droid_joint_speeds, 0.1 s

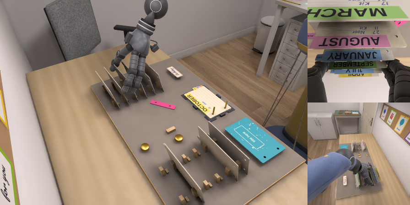R joints 115 47 -124 103 -49 -15 57, 939 -319 95, 58 2 -81, 5 100 6, 142, tips 0 -87 175, 15 76 179, -15 79 181. Torso joints 618. Base. Camera 1160 328 571, -35 -66 -67, -87 50 -3

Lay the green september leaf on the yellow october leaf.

[0.08, -0.02, 0.07, -0.05, -0.10, 0.10, -0.01, 0.17, 0.000, 0.000, 0.000, 0.000, 0.000, 0.000, 0.000, 0.000, 0.000, 0.001, 0.000, 0.000, 0.00]
